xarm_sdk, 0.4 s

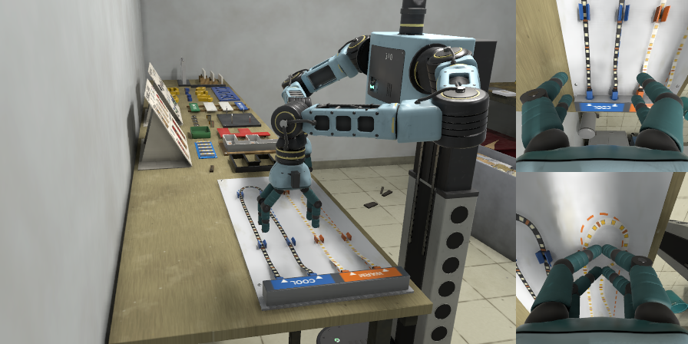R 323 -114 45, 0 0 -100, -100 0 0, 0, tips 18 -7 131, 19 7 131, -19 7 132, -19 -7 131. L 467 320 116, 0 1 -100, -100 -1 0, 93, tips 19 55 131, 19 -54 132, -19 -54 131, -19 55 132. Base. Camera 714 1181 542, -19 -92 -33, -98 20 1
right.set_servo_cartesian([322.6, -114.3, 45.5, -179.9, 0.1, -89.8])
right.set_gripper_position(0)
right.move_thumb(18.3, -7.2, 131.3)
right.move_index(18.6, 7.0, 131.3)
right.move_middle(-18.6, 6.5, 131.5)
right.move_ring(-18.6, -7.4, 131.5)
left.set_servo_cartesian([467.4, 320.4, 115.7, 179.9, 0.4, -89.4])
left.set_gripper_position(706)
left.move_thumb(19.0, 54.7, 130.9)
left.move_index(18.6, -54.3, 131.5)
left.move_middle(-18.6, -54.5, 131.4)
left.move_ring(-18.6, 54.5, 131.5)
base.move(0.0, 0.0, 0.0)

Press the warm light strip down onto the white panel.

right.set_servo_cartesian([322.9, -114.5, 25.5, -179.9, 0.1, -89.8])
right.move_thumb(18.3, 11.7, 120.6)
right.move_index(18.6, -21.1, 113.3)
right.move_middle(-18.6, -22.2, 113.1)
right.move_ring(-18.6, 21.1, 113.4)
left.set_servo_cartesian([467.5, 320.4, 115.7, 179.9, 0.3, -89.4])
left.set_gripper_position(709)
left.move_thumb(19.0, 54.8, 130.8)
left.move_index(18.6, -54.7, 131.4)
left.move_middle(-18.6, -54.9, 131.3)
left.move_ring(-18.6, 54.9, 131.4)
base.move(0.0, 0.1, 0.0)
